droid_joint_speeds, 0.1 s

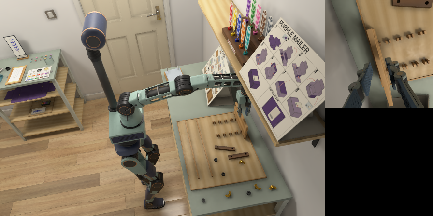R joints 14 64 23 39 -21 78 -88, 716 -80 174, 2 0 -100, -100 2 -2, 32. Torso joints 426. Base. Camera 222 -1045 1399, 0 68 -73, 98 -14 -12

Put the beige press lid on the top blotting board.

[0.00, 0.14, -0.04, 0.10, -0.01, -0.20, 0.06, 0.77, 0.001, 0.000, 0.000, 0.00]
